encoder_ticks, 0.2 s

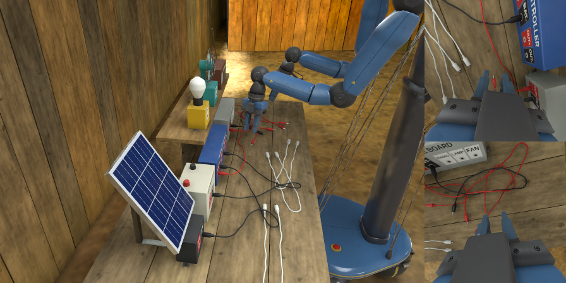R joints -7 -8 116 -2 -88 7, 453 -178 124, 34 1 -94, 0 -100 -1, 28. L joints -18 16 84 -13 -98 81, 535 119 102, 10 20 -97, 90 -43 0, 28. Torso joints 752. Base. Camera 480 1348 769, 15 -84 -51, -98 -17 -1
1968,1955,3367,2026,1046,2122,28,1842,2232,3008,1899,927,2966,28,752,0,0,2048

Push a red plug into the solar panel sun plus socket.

1968,1955,3367,2026,1047,2123,28,1775,2259,2938,1892,924,3161,28,752,0,0,2048
